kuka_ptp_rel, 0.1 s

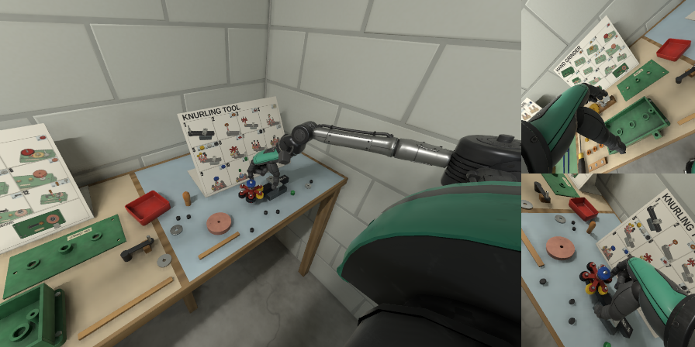R joints 45 85 -50 104 92 -46 -13, 480 -377 951, -1 0 -100, 89 46 -1, 43, tips 15 7 124, 13 86 125, 6 43 74, -10 40 66, -21 39 59. L joints 40 61 -14 130 58 -98 41, 440 263 1102, 0 0 -100, -100 0 0, 96, tips 15 12 123, 21 -106 124, 4 -106 125, -12 -107 122, -28 -104 102. Torso joints 299. Base. Head -38 34. Camera 103 -55 1368, 61 -50 -61, -61 -79 4

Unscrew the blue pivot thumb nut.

R: PTP_REL {A1 0.07, A2 -0.47, A3 0.03, A4 0.21, A5 -0.77, A6 -0.19, A7 0.80}
R: GRIP(44.3)
L: PTP_REL {A1 0.25, A2 -0.17, A3 -0.26, A4 -0.06, A5 -0.13, A6 -0.13, A7 0.03}
